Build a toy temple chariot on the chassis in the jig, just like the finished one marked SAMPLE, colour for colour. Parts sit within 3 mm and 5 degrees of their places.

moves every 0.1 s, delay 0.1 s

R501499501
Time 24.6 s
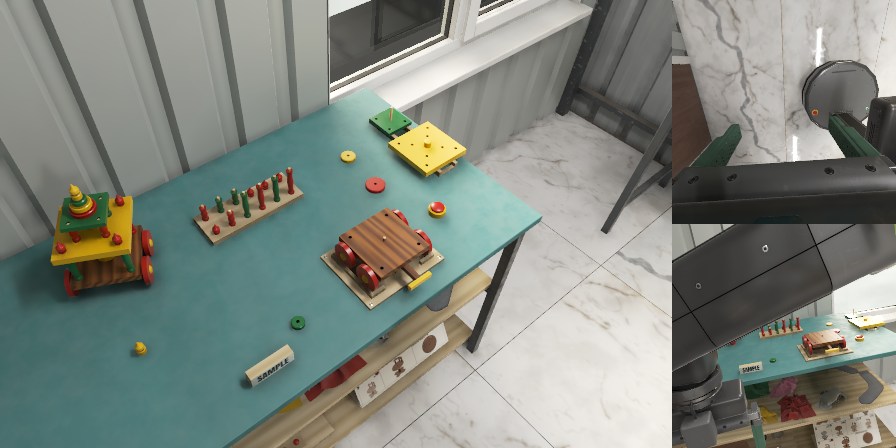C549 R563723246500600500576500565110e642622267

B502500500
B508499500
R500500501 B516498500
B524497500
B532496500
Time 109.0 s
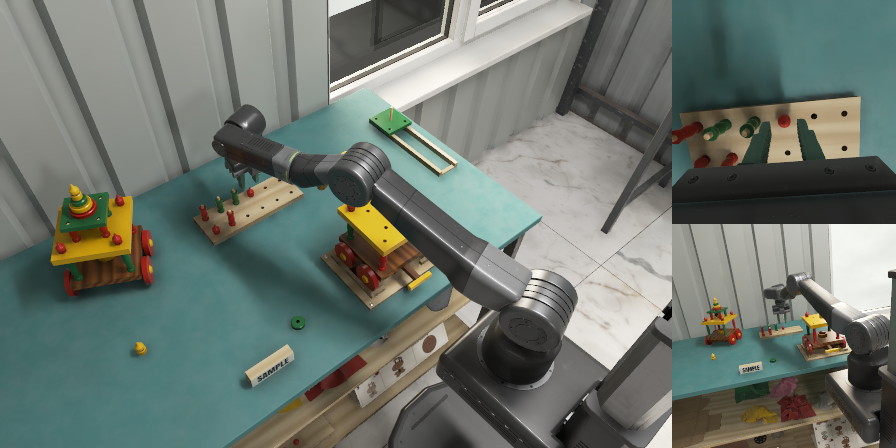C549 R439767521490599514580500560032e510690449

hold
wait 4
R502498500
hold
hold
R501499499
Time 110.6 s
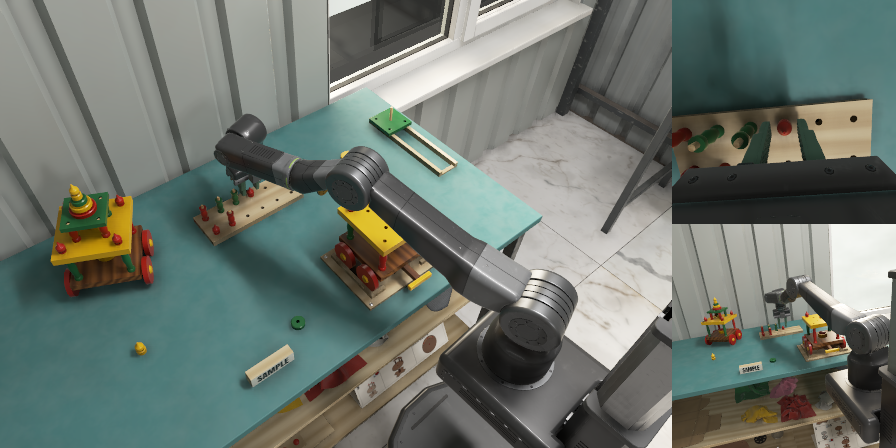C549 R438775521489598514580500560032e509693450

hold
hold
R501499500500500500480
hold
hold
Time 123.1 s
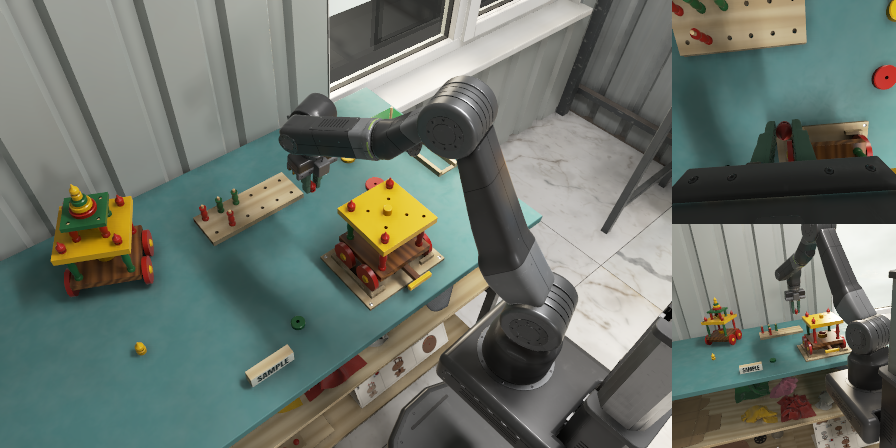C549 R486736486494599509580500560019e546635424

R553485487
R552485485
R551485483
R551485481
R551486480
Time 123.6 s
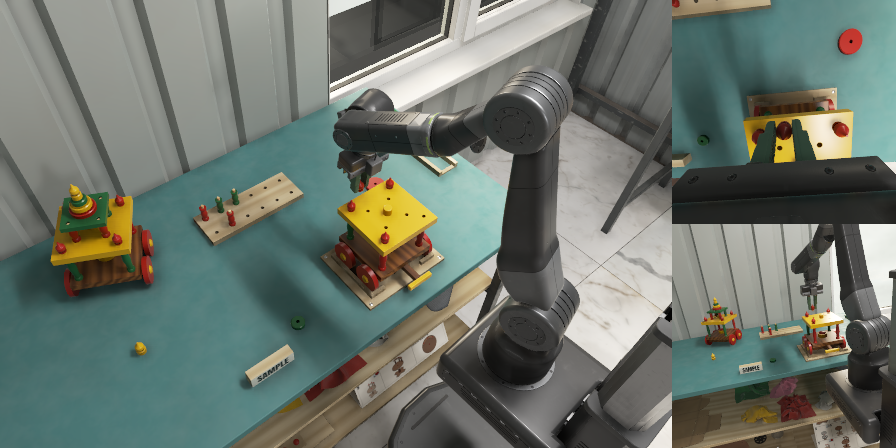C549 R514728478494599509580500560019e567623414

R551486479
R550485479
R548490480
R545502481
R537514485
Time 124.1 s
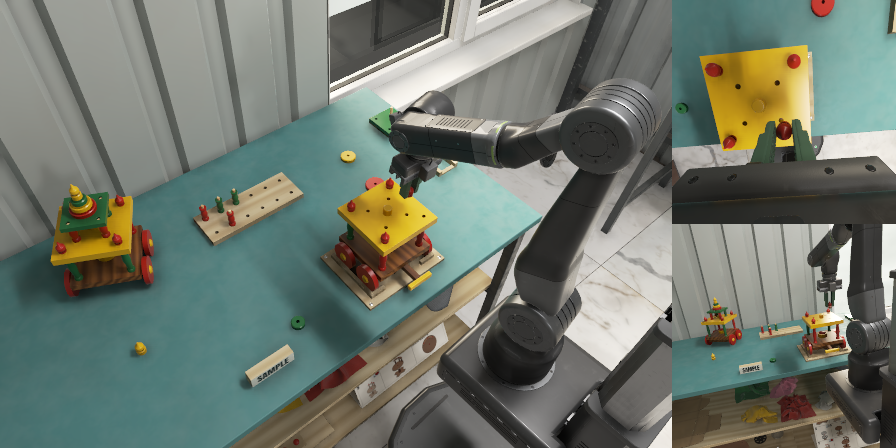C549 R544723466494599509580500560019e592617395

R521520492
R507518497
hold
R500502500
hold
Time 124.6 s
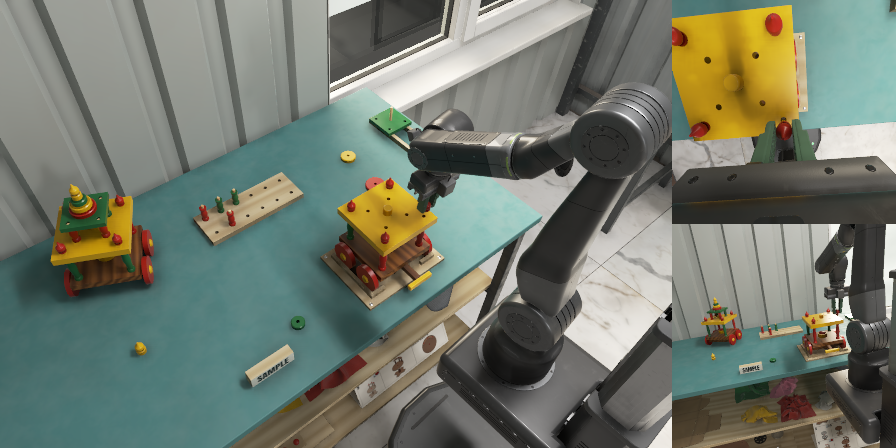C549 R549730463494599508580500560019e593617395

hold
R499505500498500503500
R498510500498500504500
R499511500499500503500
R500509500499500502500
R500508500
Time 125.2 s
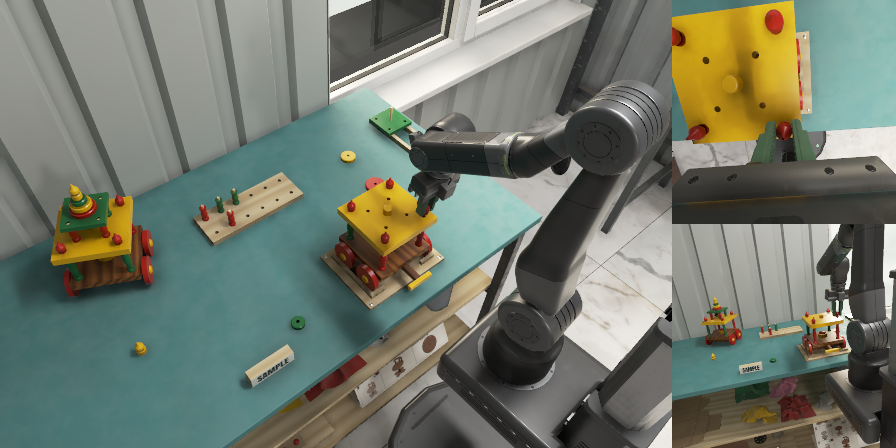C549 R549733463490599506580504560019e591617397

R500507500
hold
R500501500
hold
hold
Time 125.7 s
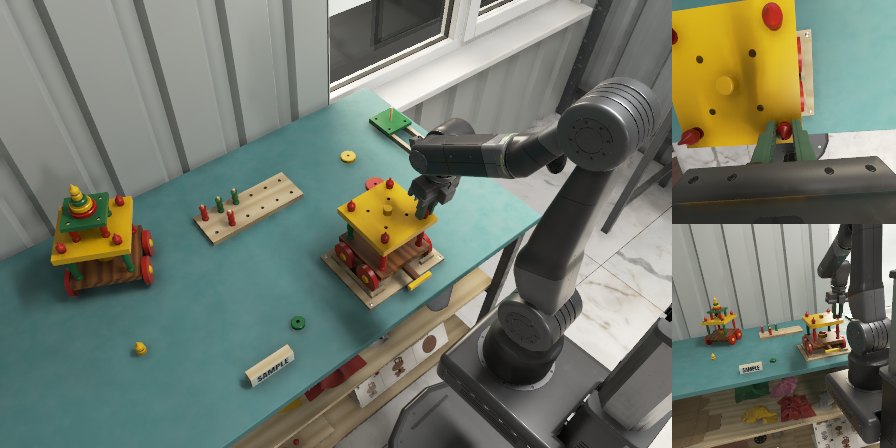C549 R549736464489599506580505560019e589618399

R500500499500500500513
hold
hold
R500500500
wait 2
R500498500
R500491500
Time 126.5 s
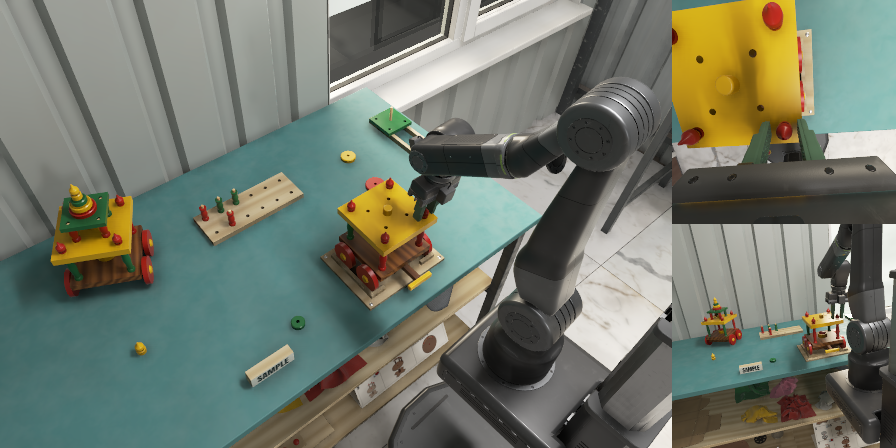C549 R549736464489599506580505560032e589618399

R500481500
R497468501
R491462505
R476478513500500499500
R461500520
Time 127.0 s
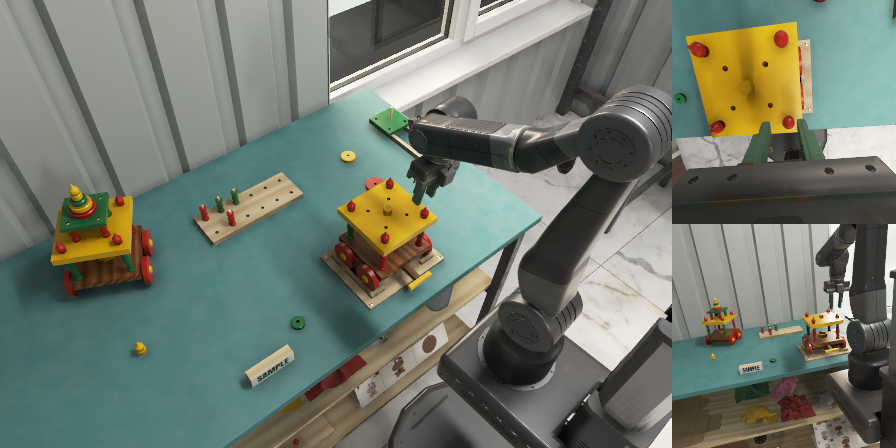C549 R546722465489599506580505560032e594617393

R453513524500500499500
R453516524
R454516523
R455516523501500500500
R454516522
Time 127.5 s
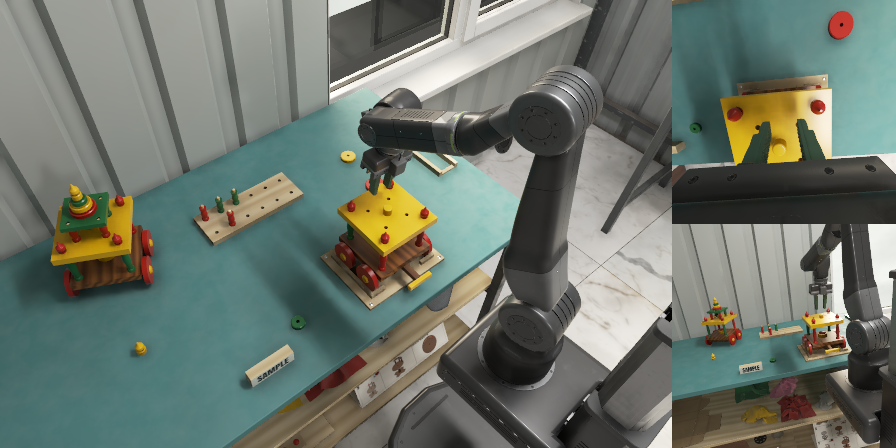C549 R521729478491599506580504560032e575621410

R453516520
R453515518
R453515516500500500500
R451516513
R451516512501500500500
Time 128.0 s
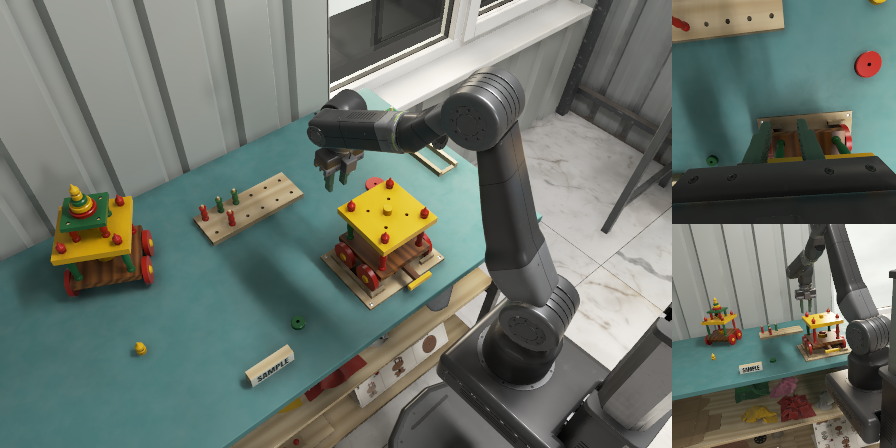C549 R495737489492600506580503560032e554630424

R451515509
R451515507
R450515505
R450515504501500500500
R450515502
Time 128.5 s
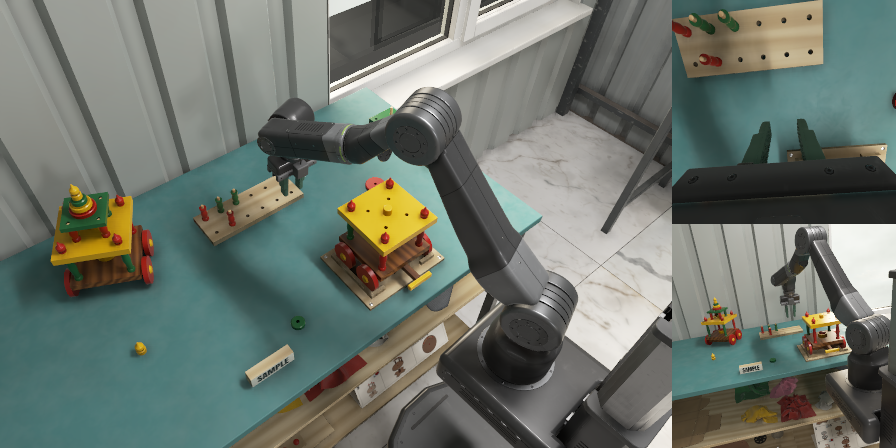C549 R465747494493600507580501560032e530648432

R450515500
R450514500
R450514500500500500500
R451515500
R454516499
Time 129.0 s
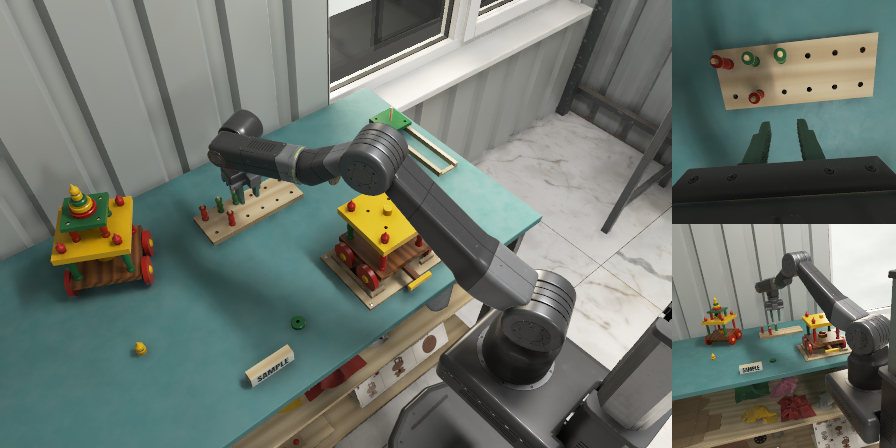C549 R440755494494600507580500560032e515666435

R470516500
R486515500
R497508500501500501500
R500502500
hold
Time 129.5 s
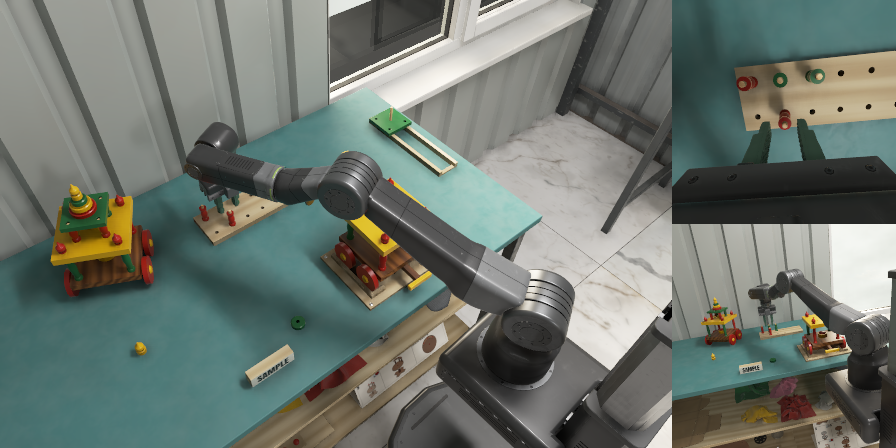C549 R428762494494600508580500560032e505684436

hold
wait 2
R502498500
R503498500
hold
hold
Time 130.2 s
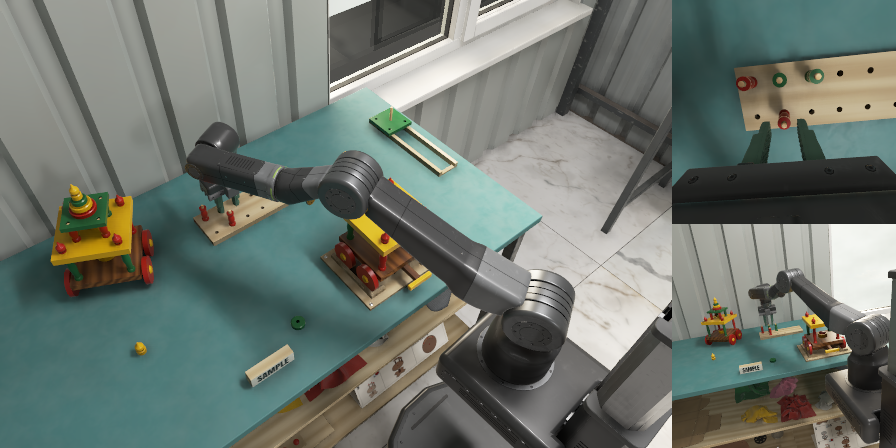C549 R429762494494599508580500560032e505683436

hold
R501504499
R501511499
R501520500
R502525500
R502522500
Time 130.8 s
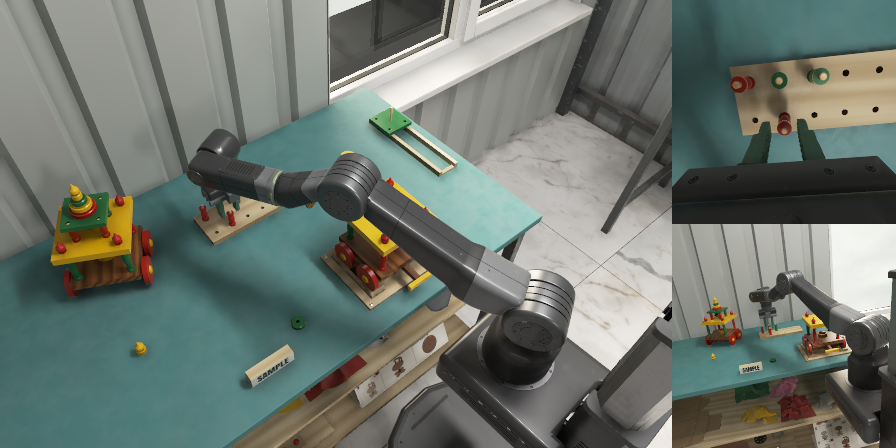C549 R428768494494599508580500560032e505685436

R501514499
R501506499500500500500
hold
hold
R502499500500500500478
hold
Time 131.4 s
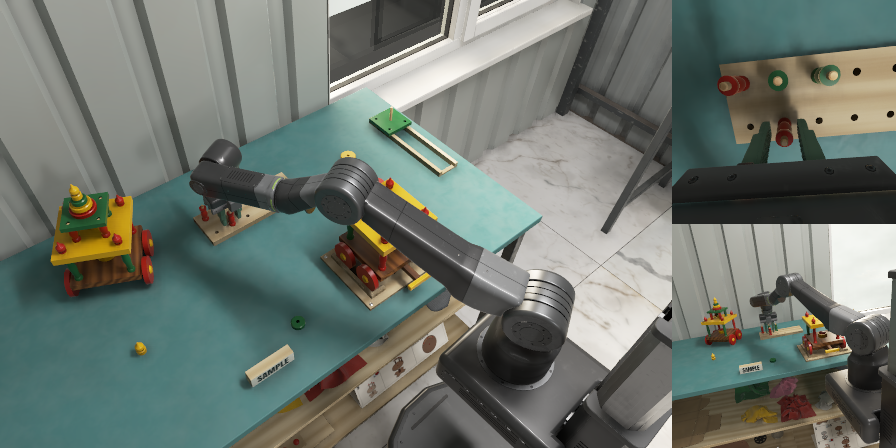C549 R429774494494600508580500560032e504688437

hold
hold
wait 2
R501498500
R501491500
R502482500
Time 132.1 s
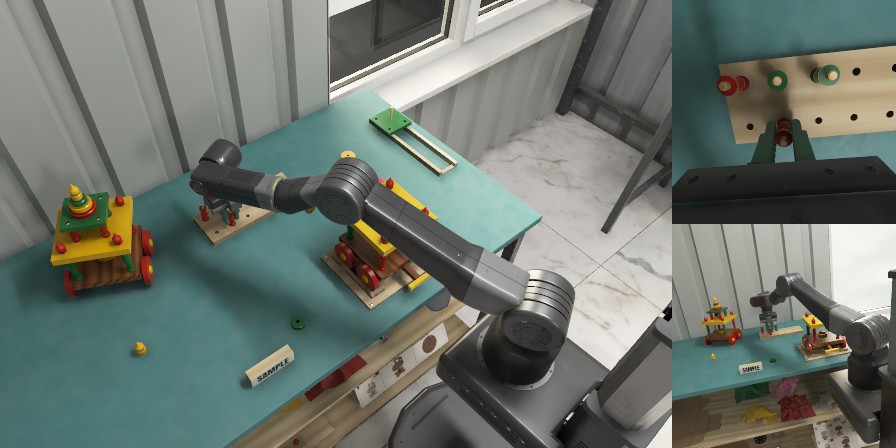C549 R429774494494600508580500560018e504688437

R504469500
R508460499
R524462496
R541470494
R550474492
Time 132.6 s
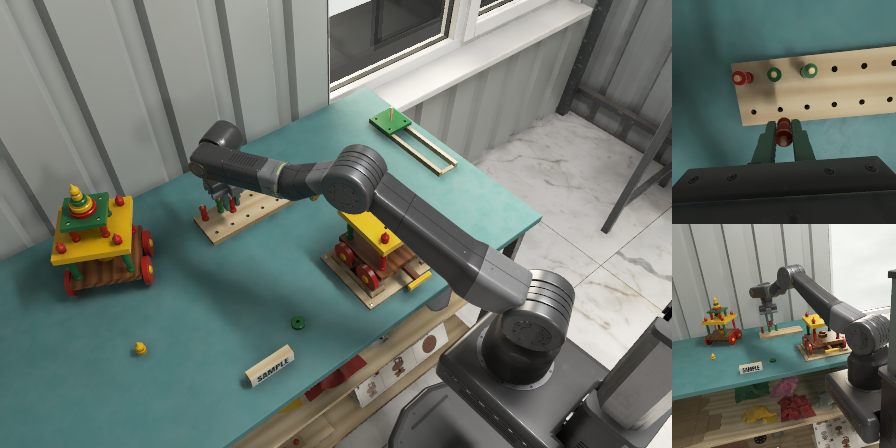C549 R436757493494599508580500560018e512669434

R552477492
R552479492
R552479492
R551478492
R552479493
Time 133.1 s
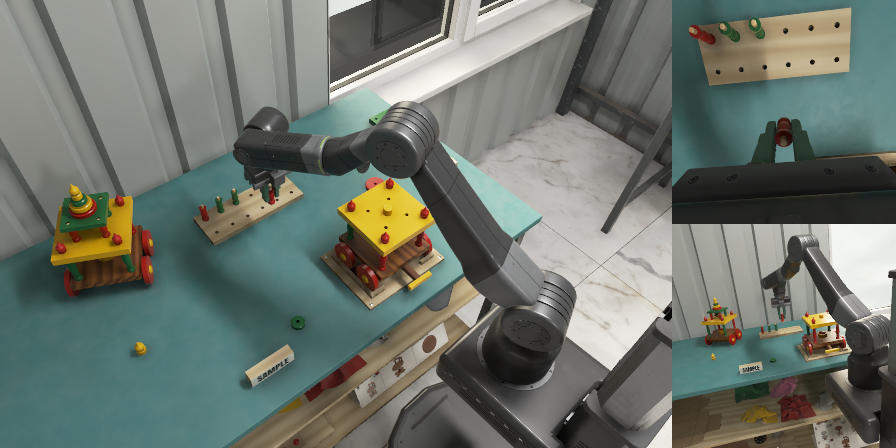C549 R460747489494599508580500560018e528649430

R552479492
R552479492
R551479492
R551479492
R551478492
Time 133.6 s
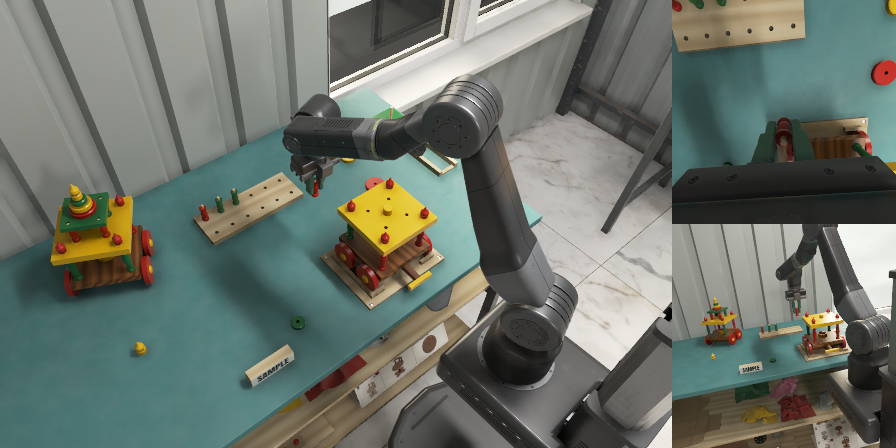C549 R488735485494599508580500560018e549632422

R551479492
R551479492
R551480492
R551484492
R547491493
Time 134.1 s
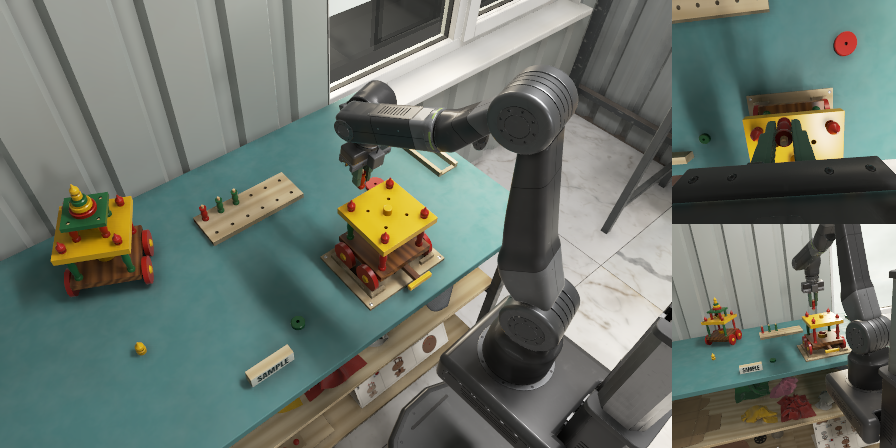C549 R515724480494599508580500560018e571622412

R531503495
R514513498
R503511500
hold
hold
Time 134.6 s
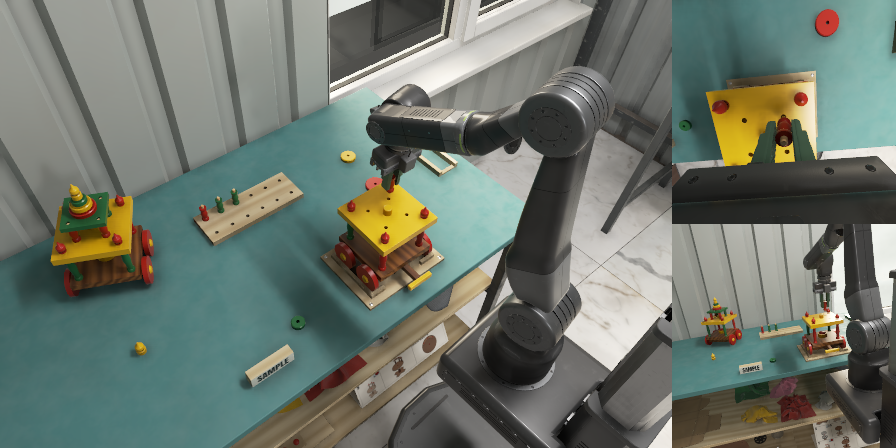C549 R529726478494600508580500560018e578620408

hold
hold
R500500499
R499501499
hold
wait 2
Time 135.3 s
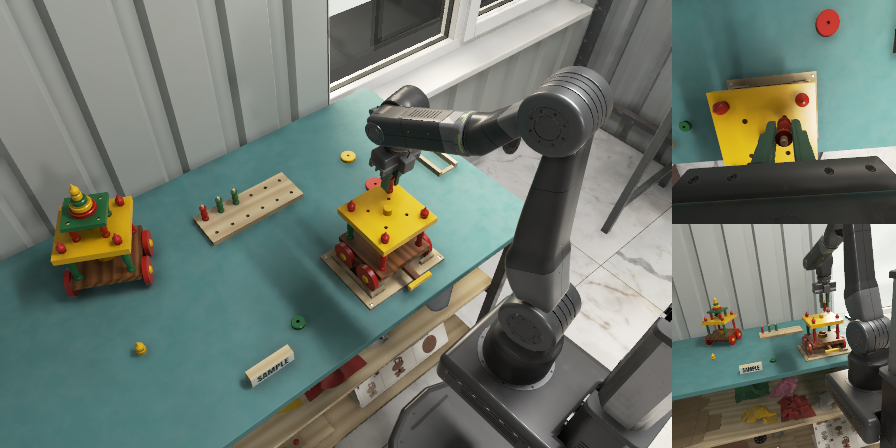C549 R529726478494600508580500560018e578620408

R501505499
R501511499
R501512499
R501510499
R501508499
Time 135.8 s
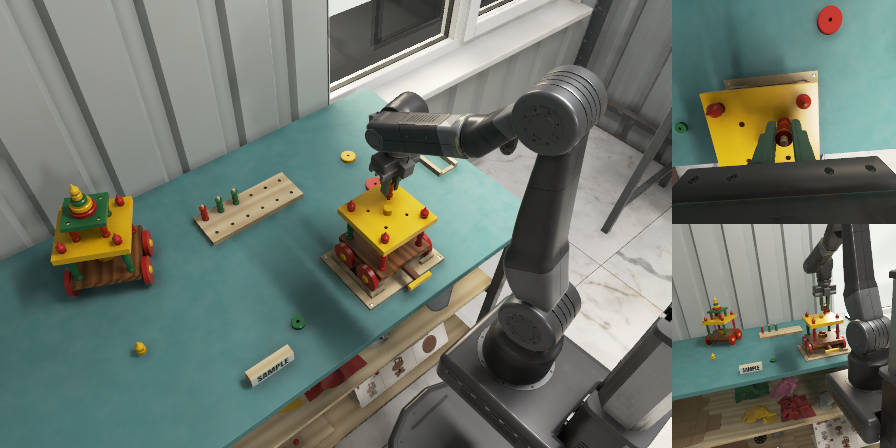C549 R529731478494600508580500560018e577620410

R501507500
R500504500
hold
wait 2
R501500499500500500512
hold
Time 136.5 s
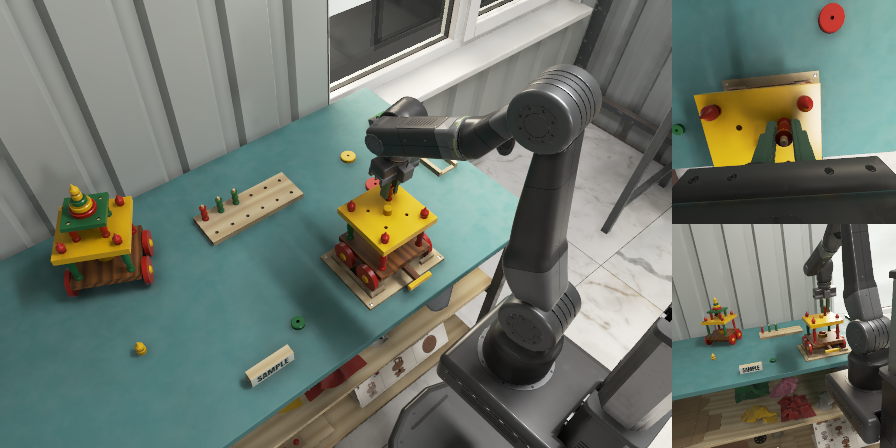C549 R529733478494600508580500560018e575621411

hold
hold
hold
hold
R500494500
R500485500
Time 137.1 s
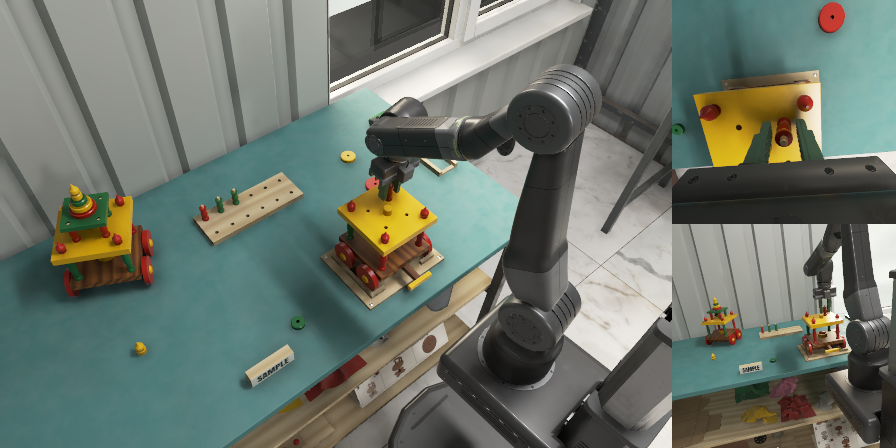C549 R529733477494600508580500560030e575621411

R498473500500499501503
R492463501501498501500
R479471503502498501500
R461495506502497502500
R450514509502496502500
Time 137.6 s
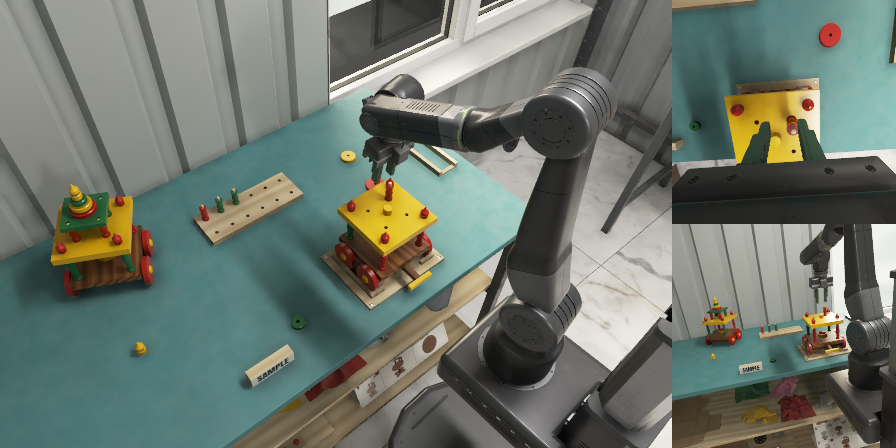C549 R523720479492599510579500562033e579620407

R446519509502496502500
R446518508502497503500
R447517508502497503500
R448517509502496503500
R448518509502496503500
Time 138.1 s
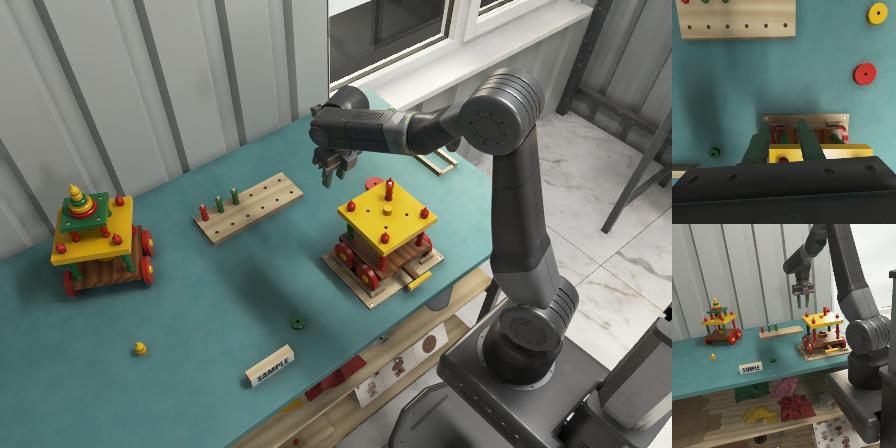C549 R494729484488599512574501567033e559626417

R447518509503496503500
R447517508503496503500
R448517508502496503500
R448517509502496503500
R447518509503497503500
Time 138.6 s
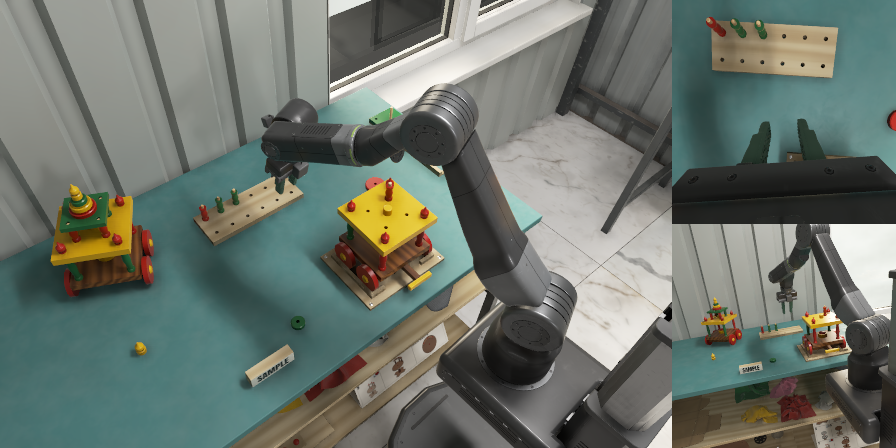C549 R462740490483597515568501573033e535642426

R447517508503497503500
R448517509502496504500
R448517509502496504500
R448517509502496503500
R447517509503496503500
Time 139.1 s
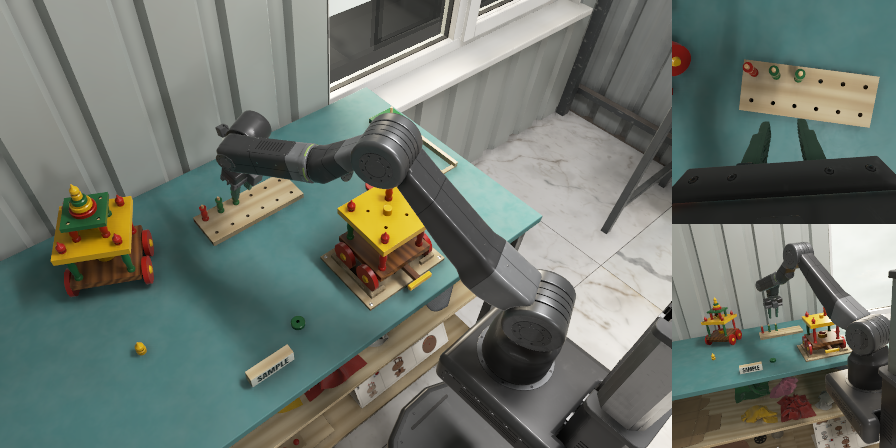C549 R436749494478596518564501577033e520657431

R448518509503496503500
R448517509503496503500
R459517507502497503500
R477519504
R491514502
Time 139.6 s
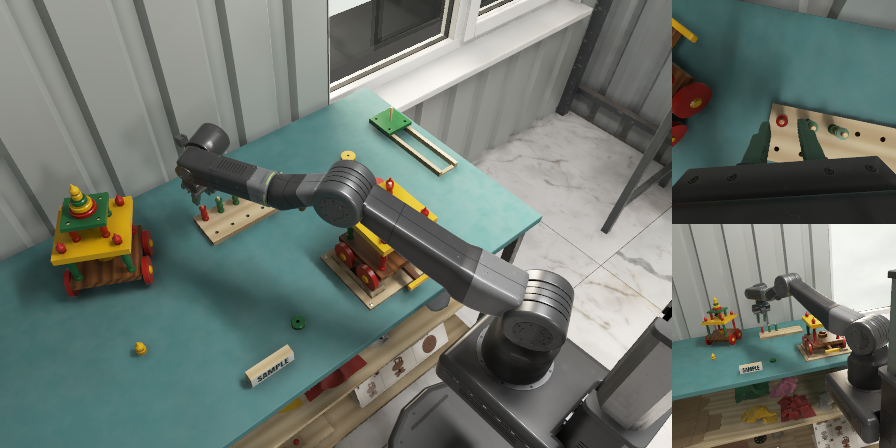C549 R410759499473594520559500581033e503688435

hold
hold
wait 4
R502499500
hold
R502498500
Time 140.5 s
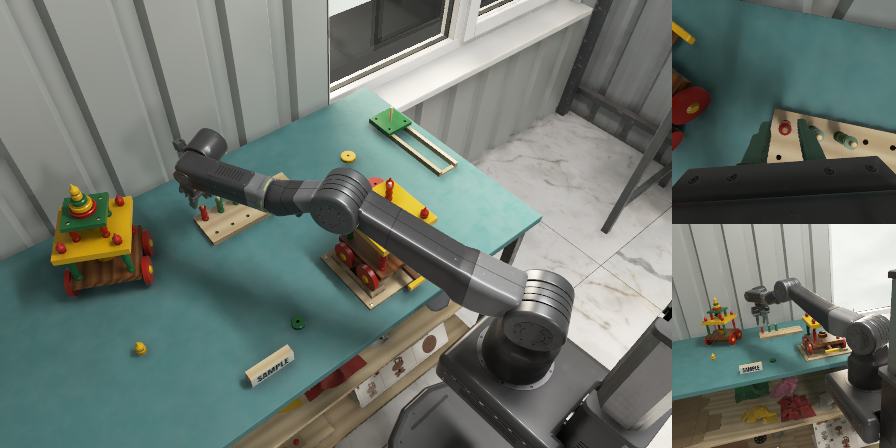C549 R409761499472594520559500581033e501693435

hold
hold
R502505500
R502512500
R501520500
R501524500
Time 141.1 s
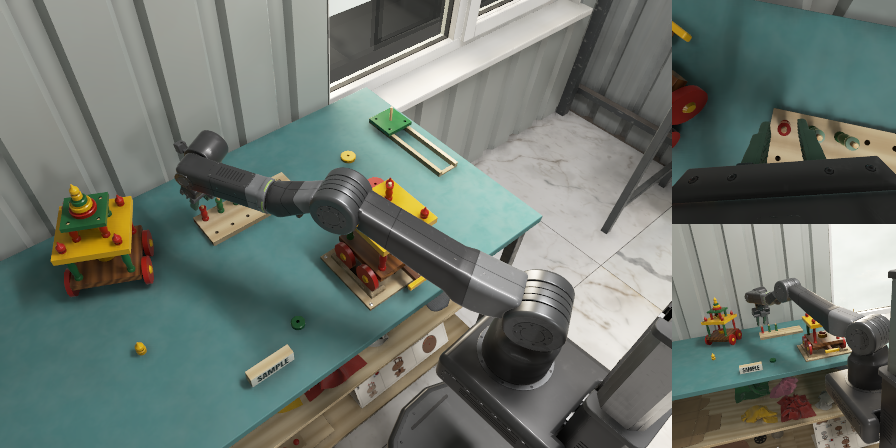C549 R409764499473594520559500581033e501694435

R502523499
R502515499
R501506499
R501501500
hold
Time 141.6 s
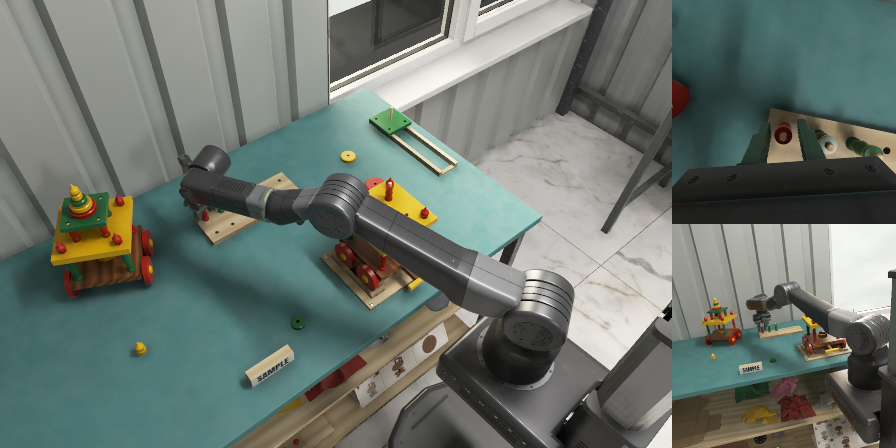C549 R409774499472594520559500581033e500698436

R502499500500500500477
hold
hold
hold
hold
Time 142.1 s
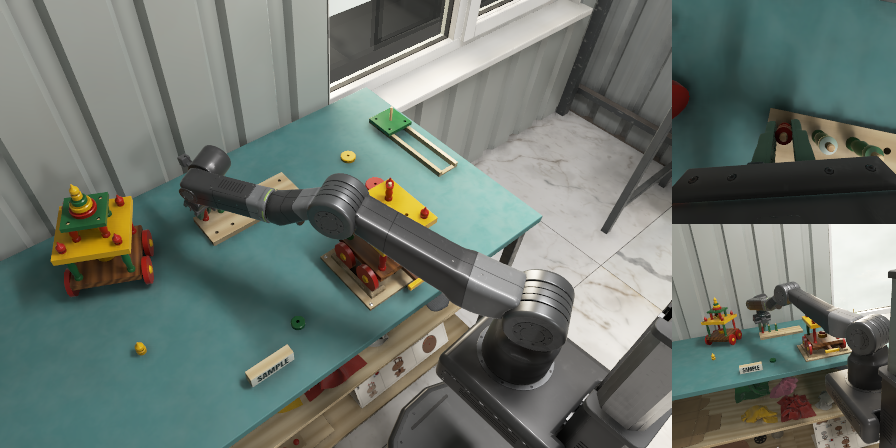C549 R409774499473594520559500581018e500698436

hold
R501497500
R501491500
R503484499
R513476497
R525471493500501500500
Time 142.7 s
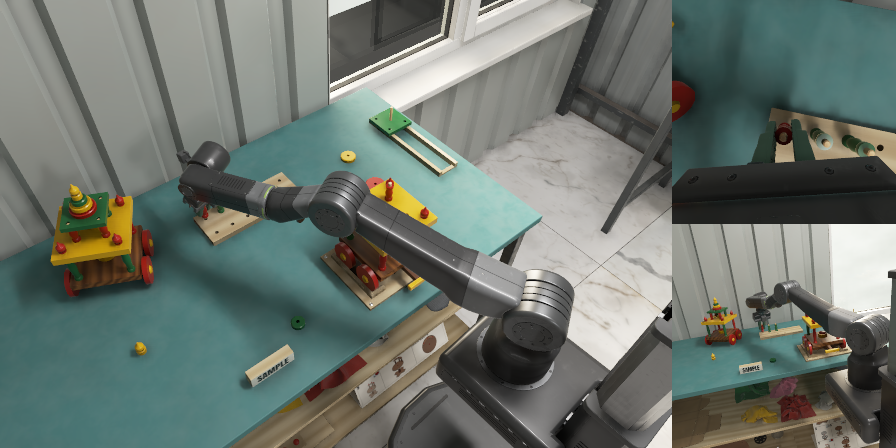C549 R410770499473594520559500581018e500696436

R537471490500502500500
R545474488500502500500
R549475487500502500500
R549475487
R549476487499502499500
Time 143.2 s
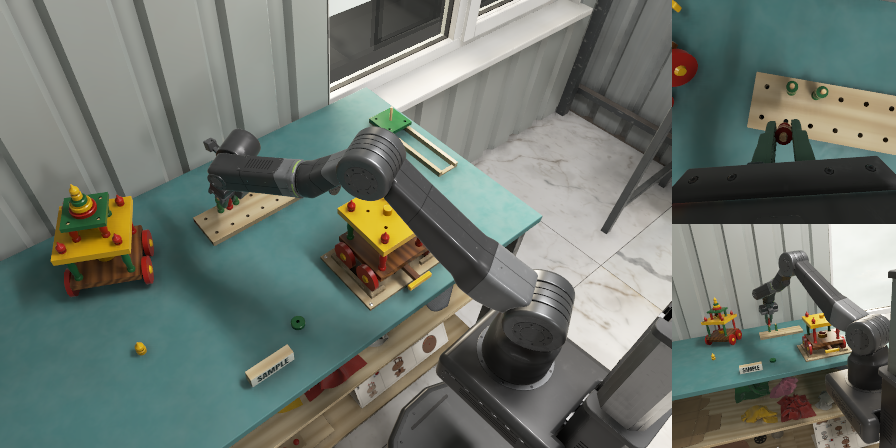C549 R431755493472594522561500579018e514665431

R549476487499502499500
R548475487500502499500
R548475487500502500500
R548475487500502500500
R548475487500502499500
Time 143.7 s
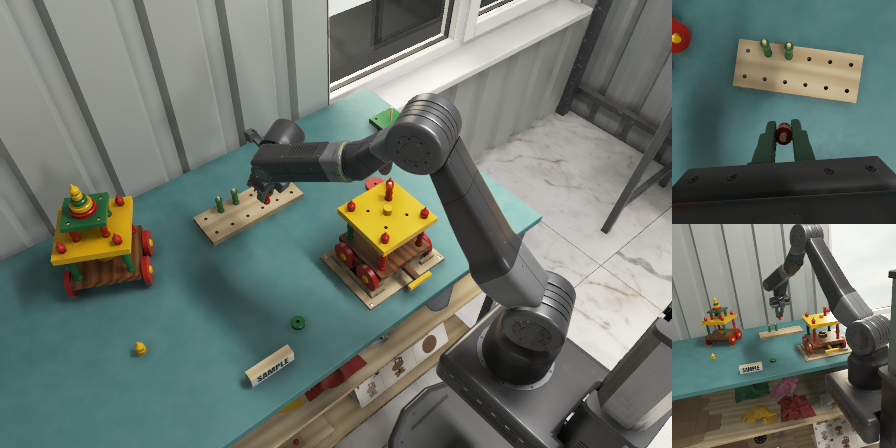C549 R457742486473594522564500577018e533642423

R548476487499502499500
R548476487499502499500
R548475487500502499500
R548475487500502500500
R548475487500502500500
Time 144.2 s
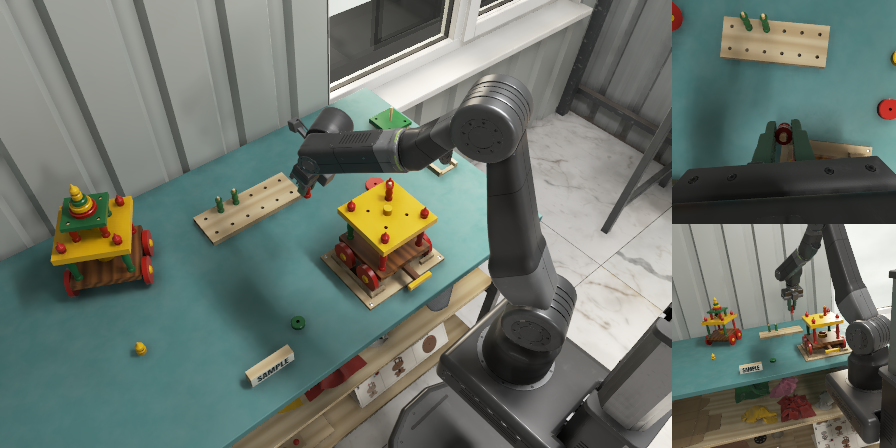C549 R483729478474594523567500575018e555627414

R548476487500502499500
R548477487500502499500
R547480487500503499500
R543497488
R536516490
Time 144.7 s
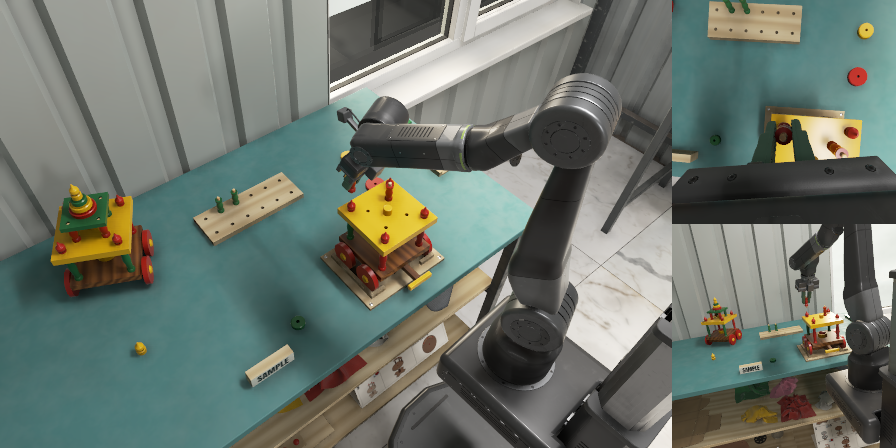C549 R508718471475594524570500572018e580619402

R522523495
R508520498
R501512499
R500504500
hold
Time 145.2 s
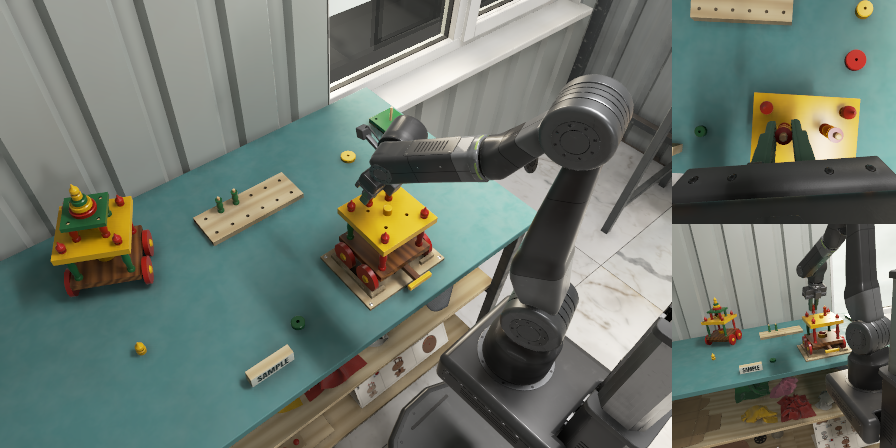C549 R516727469476594524570499571018e583618400

hold
hold
hold
R500500499
R499500499
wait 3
R501504500
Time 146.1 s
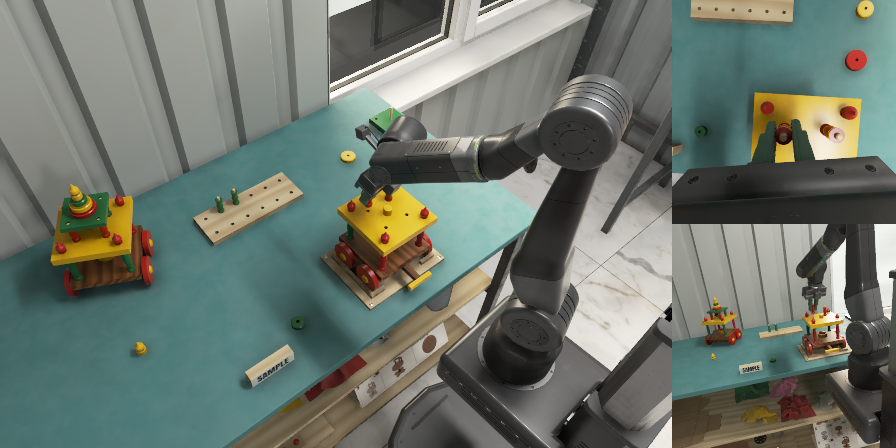C549 R516727469476594524570499572018e582618401

R501509500500501501500
R501510500
R500508500
R500507500
R501507499
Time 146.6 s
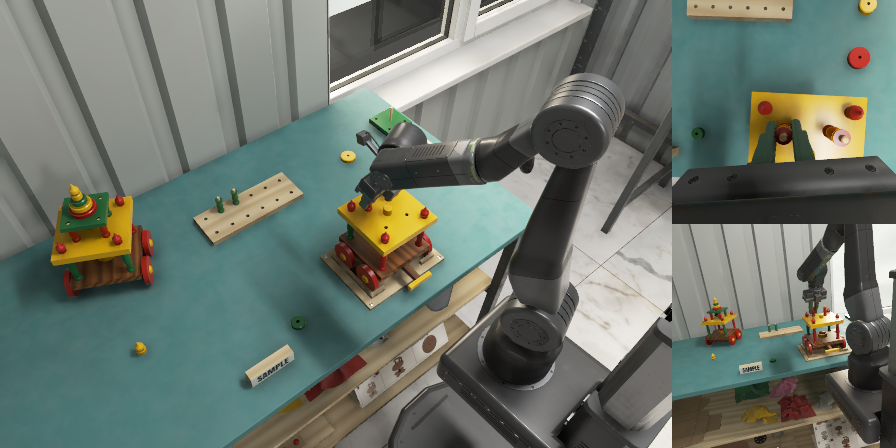C549 R516732469475594524571500571018e580619402

hold
hold
R500500500
hold
R500500500499500500512
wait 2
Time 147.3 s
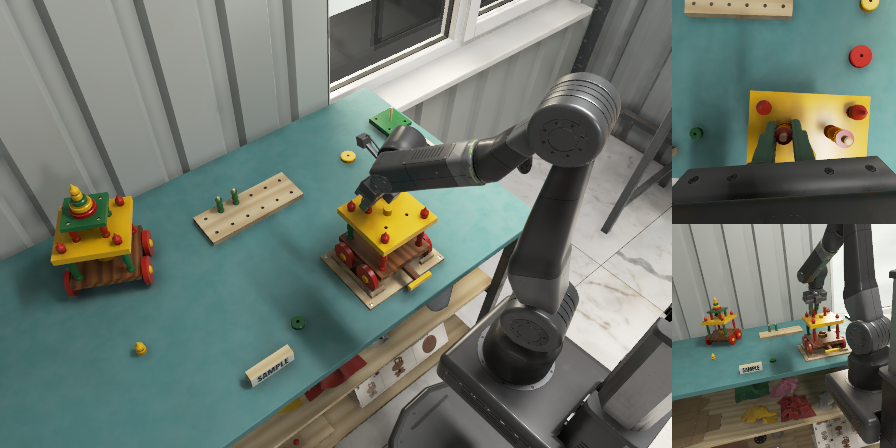C549 R516733468475594524571500571018e579619403

hold
hold
hold
R501498500
R501490500
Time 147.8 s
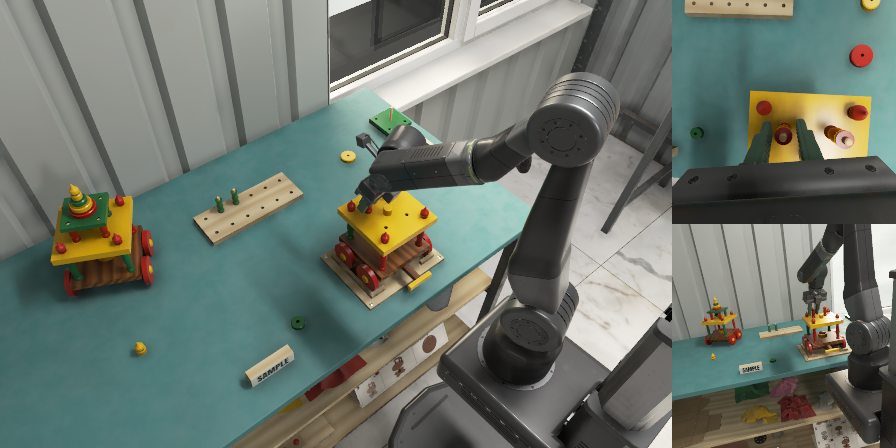C549 R516733469475594524571501571030e579619403

R499481500
R491478504500500500503
R480481510500501499500
R467496517499502499500
R457511522499502499500
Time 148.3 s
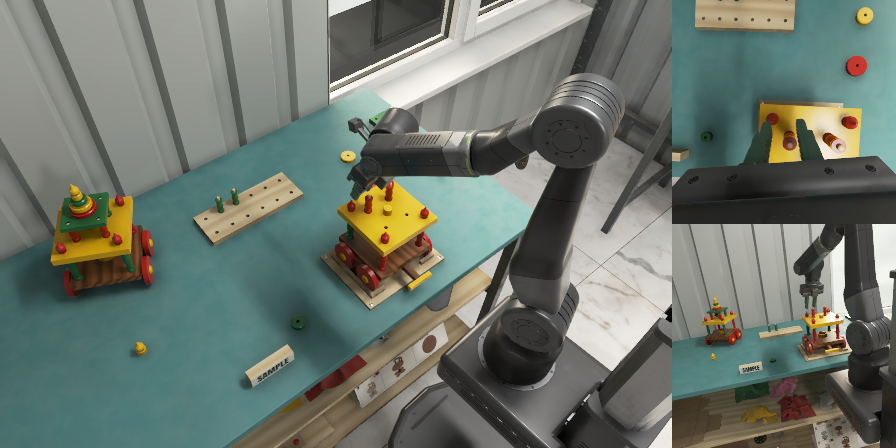C549 R510724472476594524571500570033e580619402

R454519524499502499500
R454520523499502499500
R454519523499502500500
R454518523500502500500
R455518523500502500500
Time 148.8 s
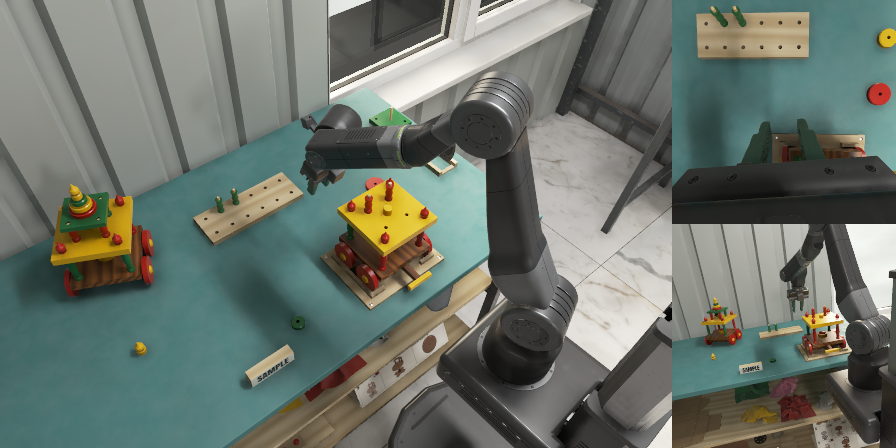C549 R482735486480595522574500567033e551630419

R454518523500502500500
R454519523499503500500
R455518523499503500500
R455518523499502500500
R455518523500502500500
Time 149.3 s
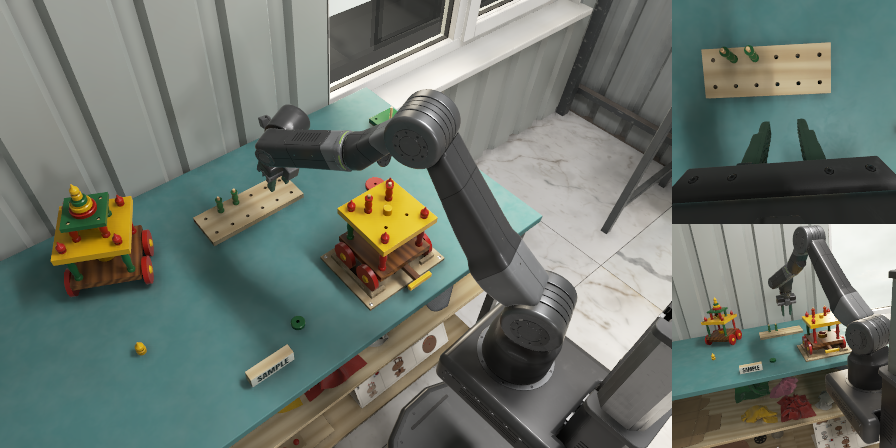C549 R459745498482596521577500564033e534644429

R455518524500502500500
R455518523499502500500
R456518523499502499500
R458518521500502499500
R471518514
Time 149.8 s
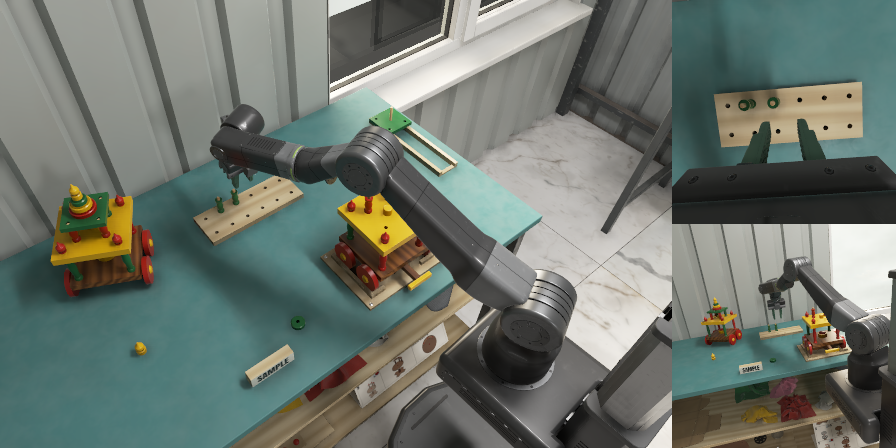C549 R435756511485597520580500561033e514672440

R486517507
R496508503
R500502501500500501500
hold
R501499500
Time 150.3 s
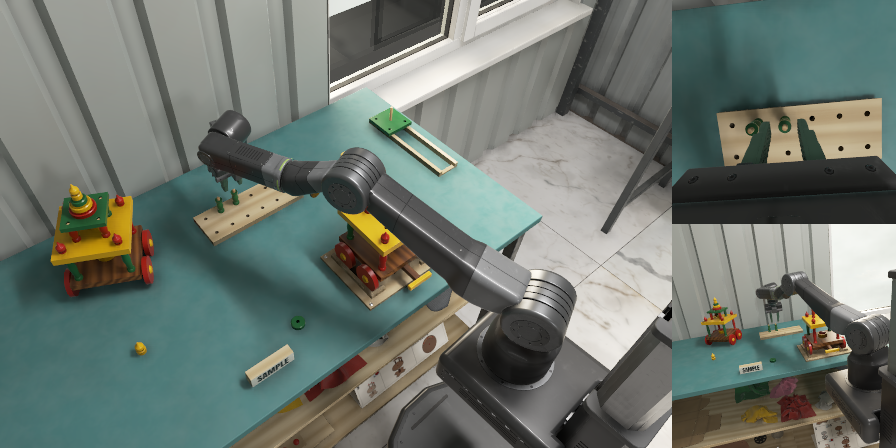C549 R429762514485597520580500560033e507688443

hold
R501504500
R501510500
R501519500
R501524499
R501522499
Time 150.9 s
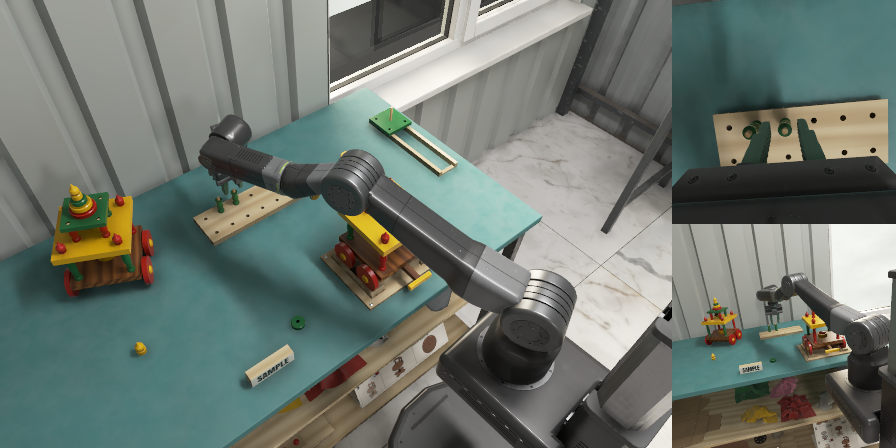C549 R428766514485597520580500560033e507690443

R502515500
R502508500
hold
hold
R501498500500500501477
